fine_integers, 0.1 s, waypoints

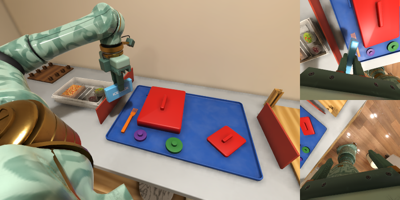R 383 -151 293, 0 0 -100, 0 -100 0, 110. L 328 479 158, 0 -2 -100, 7 -100 2, 17. Base. Head 52 40. Camera 144 67 460, 48 60 -64, 78 -62 0
38270,-15137,29295,-31410,-3,26,11000,32772,47917,15843,31210,1094,55,1720,0,0,0,8995,7003

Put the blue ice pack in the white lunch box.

38271,-15175,29316,-31416,-3,14,11000,30524,52986,15878,31130,3140,-36,0,-26,22,3,8988,7003
